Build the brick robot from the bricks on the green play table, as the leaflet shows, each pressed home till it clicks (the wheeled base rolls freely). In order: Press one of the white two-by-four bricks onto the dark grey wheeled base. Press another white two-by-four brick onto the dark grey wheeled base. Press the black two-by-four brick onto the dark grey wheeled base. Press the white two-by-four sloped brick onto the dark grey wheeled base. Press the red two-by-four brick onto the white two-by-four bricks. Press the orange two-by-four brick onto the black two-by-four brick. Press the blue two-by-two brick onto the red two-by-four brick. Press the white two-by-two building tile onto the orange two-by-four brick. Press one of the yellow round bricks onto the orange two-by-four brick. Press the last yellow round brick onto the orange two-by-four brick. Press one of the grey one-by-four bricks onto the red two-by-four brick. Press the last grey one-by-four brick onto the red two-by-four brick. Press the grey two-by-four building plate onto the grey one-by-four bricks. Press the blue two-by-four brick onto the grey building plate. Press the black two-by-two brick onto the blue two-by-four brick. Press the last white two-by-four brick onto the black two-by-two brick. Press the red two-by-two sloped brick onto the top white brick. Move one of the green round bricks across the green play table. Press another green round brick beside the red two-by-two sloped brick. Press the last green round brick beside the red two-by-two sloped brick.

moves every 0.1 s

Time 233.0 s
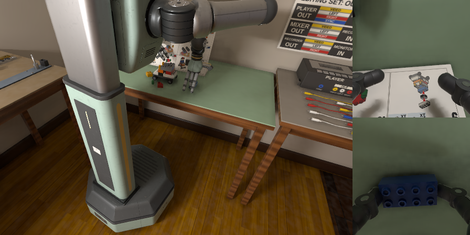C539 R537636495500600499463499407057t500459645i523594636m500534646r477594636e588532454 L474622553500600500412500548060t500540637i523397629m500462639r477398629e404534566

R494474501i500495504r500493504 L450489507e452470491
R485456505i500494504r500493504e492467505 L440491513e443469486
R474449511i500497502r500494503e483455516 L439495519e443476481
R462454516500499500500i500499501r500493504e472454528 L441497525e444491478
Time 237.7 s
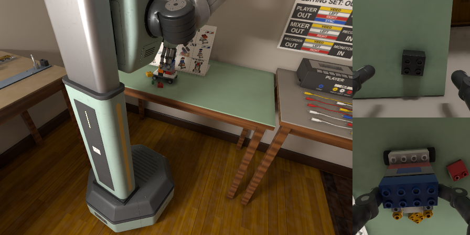C539 R503612511500600500466500406057t500460645i523589640m500534646r477579645e563509479 L437629634501600500412501548091t500558645i523397629m500449646r477398629e411534566

R501513496 Lt500492500m500511500
R501512496 Lt500491500m500505500
Lt500491499m500505500
Lt500491500
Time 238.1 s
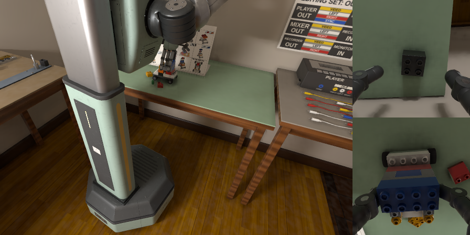C539 R503615511500600500466500406057t500460645i523589640m500534646r477579645e563511480 L437629634501600499412501548071t500549645i523397629m500460646r477398629e411535566

Lt500491500
Lt500498500m500509499r500501501
Lt500501500m500501500r500499500
Lt500499500
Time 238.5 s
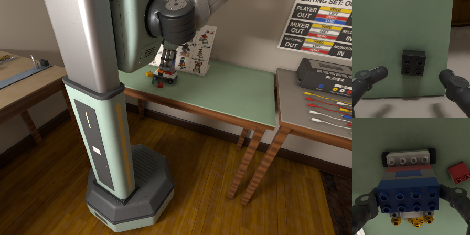C539 R503615511500600500466500406057t500460645i523589640m500534646r477579645e563511480 L437629634501600500412501548060t500543645i523397629m500466646r477398629e411534566

L499498498t500496500
Lt500496500
hold
Lm500499500
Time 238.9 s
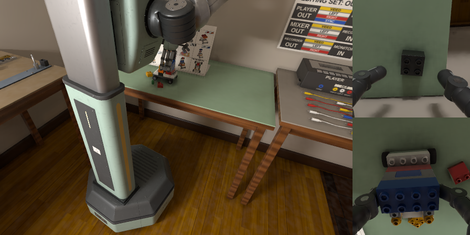C539 R503615511500600500466500406057t500460645i523589640m500534646r477579645e563511480 L437629634501600500412501548060t500540645i523397629m500463646r477398630e411534566

hold
L500503498t500497500m500503500r500499499
L500510499500501500500t500494500m500507500
L501515500t500491500m500510500
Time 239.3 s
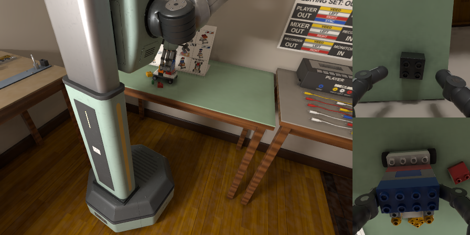C539 R503615510500600500466500406057t500459645i523589640m500534646r477579645e563511480 L437632635501600499413502549054t500537645i523397629m500466646r477399630e412536566

L501514499t500488500m500512500
L500509498t500488500m500512500
L500503498t500488500m500512500
Lt500494500m500501500
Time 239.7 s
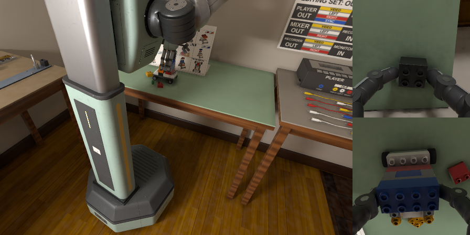C539 R503615510500600500466500406057t500459645i523589640m500534646r477579645e563511480 L437636635501600499413502549029t500526645i523397629m500479647r477399631e414539566

Lt500492498i500501501m500510497r500500499
Lt500484494i500504503m500523490r500502502
Lt500476489i500506505m500537481r500505504
Lt500475489i500507505m500537480r500506505
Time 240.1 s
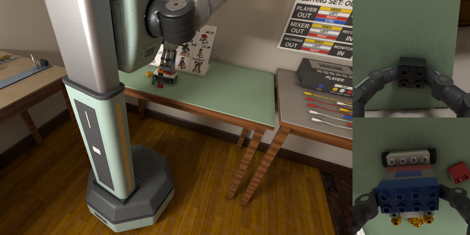C539 R503615510500600500466500406057t500460645i523589640m500534646r477579645e563511480 L437636635501600499413502549025t500523644i523402633m500480646r477403634e414539566

Rt500516497m500476494 L500495498t500475489i500506505m500537480r500507505
R500501498t500501500m500497500 L500489498i500506505r500507505
R500500498t500499500m500500501 L499480491500503500500i500507504
Rm500501500 L498470477500510500500i500507505r500506504
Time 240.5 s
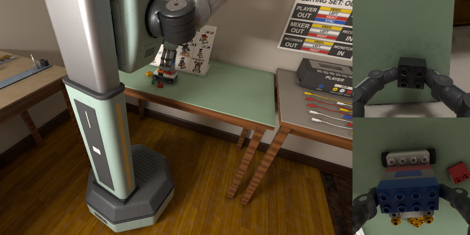C539 R504615510500600499466499406061t500457645i523589640m500536646r477579645e563511480 L437630633501600499415501553025t500522644i523410639m500480646r477410639e411536566

Rt500499500 L497465465500517500500
Rm500500499 L498469456500522500500i500507504
R501498498t500496500m500504500 L500475449500526500500i500503501r500502501
R501490498t500493500i500507495m500511500r500512494 L503480446499529500500
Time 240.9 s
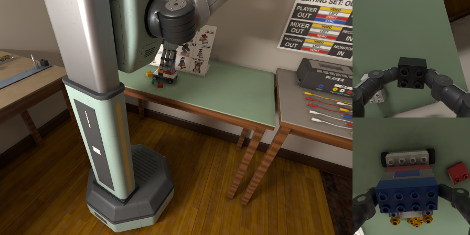C539 R503614510500600499466499406065t500455645i523589640m500537646r477579645e563511480 L436618613501600500438501579025t500522644i523416642m500480646r477414642e389523563

R504481498500498500500t500492500i500510492r500516491 L506483444499531500500i500502501
R519480496500487500500t500495500m500507500r500515491e512485481 L509485444499531501500i500505503r500502501
R536484492500475501500t500499500i500507494r500510493e522486469 L512486445499531501500
R547491490500469501500t500502500i500507494r500509493e528491463 L515487445499532500500
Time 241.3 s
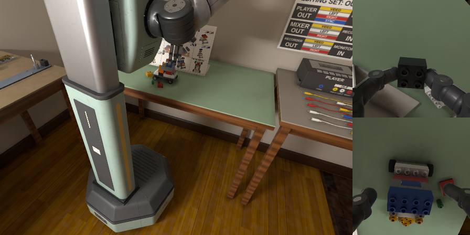C539 R514607508499600499491499400079t500450645i523595635m500546646r477595635e568505471 L440611589500600499482501598025t500522644i523419644m500480646r477416643e378518558

R549498490501467500500t500503500r500508493 L517489446499533500500i500501500r500502501
R549503490501466499500i500506495 L519490447499533501500
R549506491500466499500 L521491448499533501500
R549508491500466500500r500504496 L524492450499533500500i500502500r500502501e519487503
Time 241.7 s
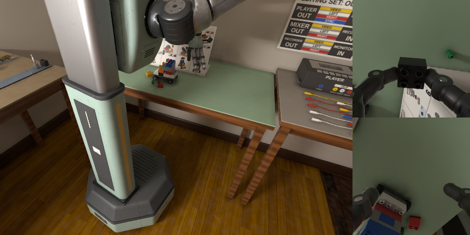C539 R536609504500600500541500409076t500452645i523601631m500546646r477599633e580506455 L449607566499600499532501595025t500522644i523420644m500480646r477417643e379515558

R549511490500466500500i500502498r500504496 L526492451499533500500e526484503
R547516490501467499500r500504496 L528492452500533500500
R545520491501468499500i500501499 L531493453500534500500
R535524493500475499500i500503498e512519486 L533494455499533500500
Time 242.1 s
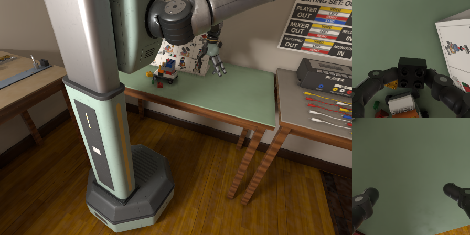C539 R556616501499600500579501438076t500452645i523600631m500546646r477598633e587510443 L462604546499600500574501567025t500522644i523422645m500480646r477419644e392508559

R524527494500483499500e510522493 L535495457499532500500
R512518497500491499500i500502498r500504496 L536496459499532500500
R503505499 L539496460500532500500
L540497462500532500500e557490490
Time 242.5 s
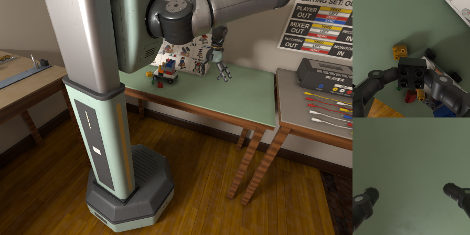C539 R561623500500600500585500448076t500452645i523603629m500546646r477598633e589516441 L476603530498600500596502530025t500522644i523422645m500480646r477419644e415503558

L543498463499532500500e556491486
Rr500504496 L545499467499531500500e554495483
L545501470500529499500e551498481
L539504476500525499500e544501482
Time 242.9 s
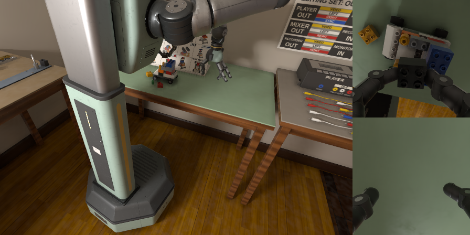C539 R561623500500600500585500448076t500452645i523603629m500546646r477598633e589516441 L498603514498600501597503478025t500522644i523422645m500480646r477419644e440500550

L531506482500519499500e534503485
Rr500506494 L516504491500509499500
L504501498
L499499500500500499500
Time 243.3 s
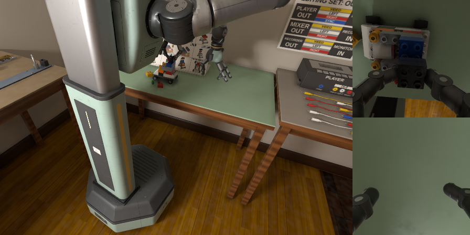C539 R561623500500600500585500448076t500452645i523603629m500546646r477599632e589516441 L505605511498600501594502466025t500522644i523422645m500480646r477419644e449500546

Rr500504496 L498499500
hold
hold
L498500501
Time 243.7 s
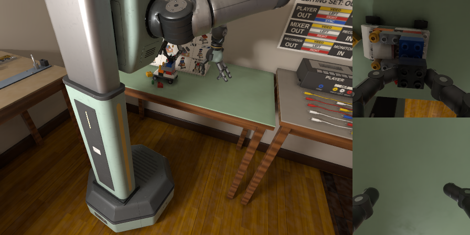C539 R561623500500600500585500448076t500452645i523603629m500546646r477598633e589516441 L505605511498600501594502466025t500522644i523422645m500480646r477419644e449500546

R497498500
Rr500504496 L498500501
hold
hold
L498502500
